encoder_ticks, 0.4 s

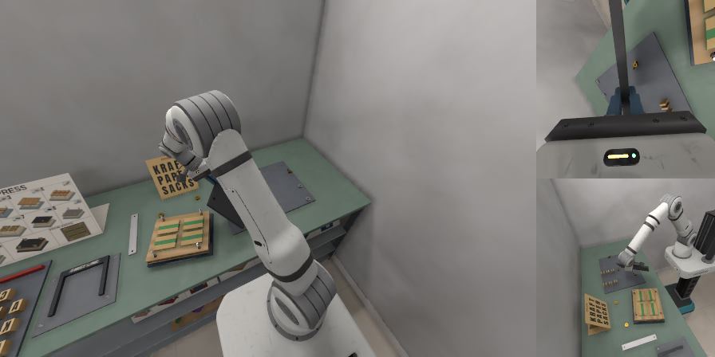R joints -20 36 93 -23 81 59, 538 86 1099, -29 -51 -81, 40 70 -59, 12. Torso joints 611. Base. Camera -2 116 1644, 64 -29 -71, -42 -91 0
1818,2456,3106,1790,2966,2724,12,611,0,0,2048

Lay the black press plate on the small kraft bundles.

1706,2469,3160,1692,2993,2725,0,611,0,0,2048
